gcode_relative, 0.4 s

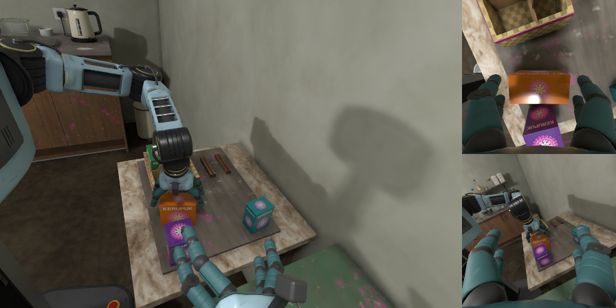R 503 -162 1055, -10 98 -16, 93 4 -36, 112, tips 19 -66 131, 19 66 131, -19 66 131, -19 -66 131. L 414 130 866, 0 24 -97, 100 -2 0, 112, tips 19 66 131, 19 -66 131, -19 -66 131, -19 66 131. Base. Camera 452 -352 1360, 16 80 -57, 99 -13 10

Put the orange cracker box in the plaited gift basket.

T2 G91 G1 X-0.3 Y0.1 Z-5.0
